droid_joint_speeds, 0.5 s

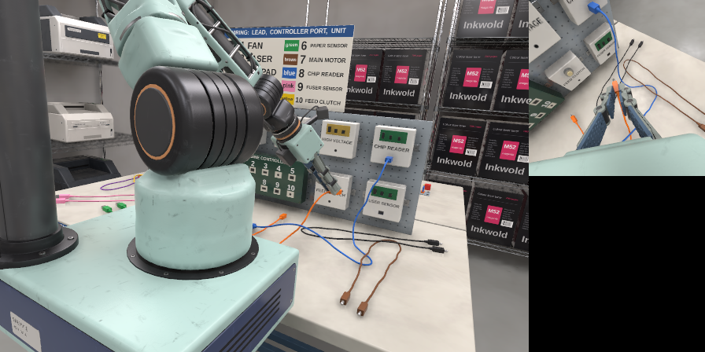R joints -78 44 -71 136 124 6 -65, 512 -4 159, 60 -38 -70, -53 -85 0, 11. Torso joints 417. Base. Camera -254 -241 369, 85 46 -24, 49 -87 7

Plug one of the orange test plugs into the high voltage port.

[-0.03, -0.34, -0.35, -0.15, -0.50, 0.53, -0.56, 0.96, 0.000, 0.000, 0.000, 0.000]
